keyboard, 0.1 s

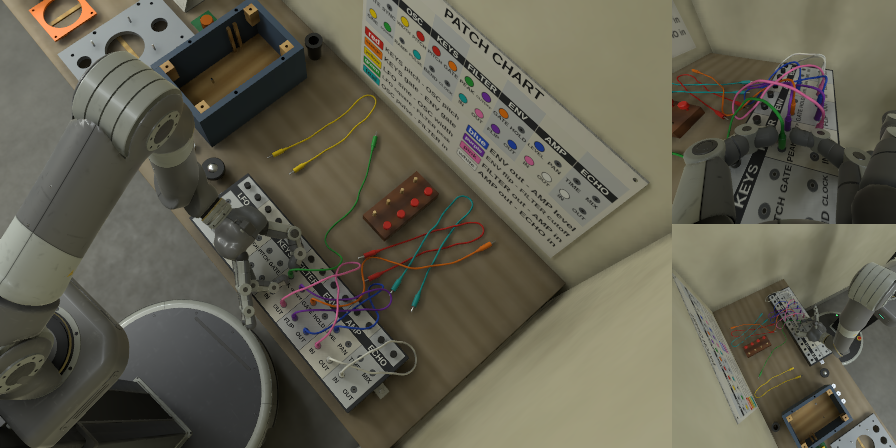R -107 1100 262, 73 42 -54, -60 1 -80, 13, tips 0 -19 158, 30 124 158, 0 17 160, -30 122 159. Base. Camera 1184, -2 95 32, 100 2 0

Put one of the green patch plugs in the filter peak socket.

-
